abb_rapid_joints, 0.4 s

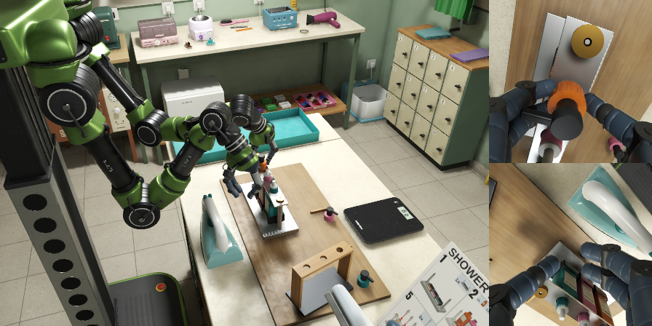R joints 6 9 135 -23 -108 -159, 460 -302 253, 0 0 -100, -75 66 0, 20, tips 0 -19 145, 12 18 147, -12 18 147. L joints -36 29 88 -29 -87 -138, 587 -80 169, 0 0 -100, 98 21 0, 23, tips 0 19 144, 12 -21 146, -12 -21 146. Torso joints 702. Base. Camera 236 -1160 1006, 21 78 -59, 96 -28 -3
T_ROB_R: MoveAbsJ [6.0,9.0,135.5,-23.1,-108.4,-159.3], vmax, fine, tool0;
T_ROB_R: g_MoveTo 20.1;
T_ROB_R: Set_thumb [0.0,-19.1,145.4];
T_ROB_R: Set_index [11.5,18.1,146.6];
T_ROB_R: Set_middle [-11.5,18.0,146.6];
T_ROB_L: MoveAbsJ [-35.9,28.8,87.7,-28.7,-87.4,-138.0], vmax, fine, tool0;
T_ROB_L: g_MoveTo 22.9;
T_ROB_L: Set_thumb [0.0,18.8,144.2];
T_ROB_L: Set_index [11.5,-21.4,146.2];
T_ROB_L: Set_middle [-11.5,-20.9,145.8];
Set_torso [702.4];
Set_base [0.0,0.0,0.0];

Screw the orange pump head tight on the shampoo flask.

T_ROB_R: MoveAbsJ [6.0,9.3,135.1,-23.0,-108.3,-159.3], vmax, fine, tool0;
T_ROB_R: g_MoveTo 20.0;
T_ROB_R: Set_index [11.5,18.6,146.5];
T_ROB_R: Set_middle [-11.5,17.7,146.7];
T_ROB_L: MoveAbsJ [-35.8,28.4,86.3,-28.7,-85.9,-137.5], vmax, fine, tool0;
T_ROB_L: g_MoveTo 8.0;
T_ROB_L: Set_thumb [0.0,-10.0,129.5];
T_ROB_L: Set_index [11.5,4.4,136.3];
T_ROB_L: Set_middle [-11.5,4.1,135.8];
